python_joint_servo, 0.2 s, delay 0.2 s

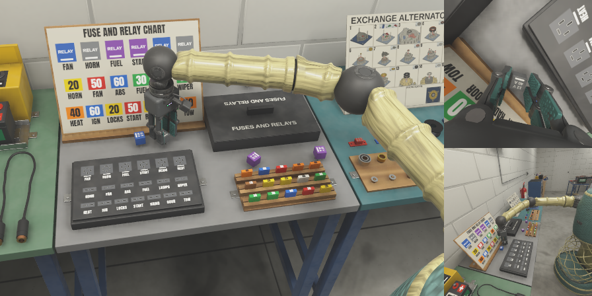R joints 92 19 87 67 92 89 -143, 925 -30 845, 1 0 -100, -18 98 0, 36. Torso joints 524. Base. Camera 109 450 1747, 53 -46 -71, -60 -79 6
arm.servo_j([1.602, 0.337, 1.525, 1.169, 1.608, 1.545, -2.496])
arm.gripper.move(0.036)
torso.move(0.524)
base.move(0.000, 0.000, 0.000)

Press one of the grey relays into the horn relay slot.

arm.servo_j([1.585, 0.337, 1.540, 1.169, 1.590, 1.548, -2.494])
torso.move(0.526)
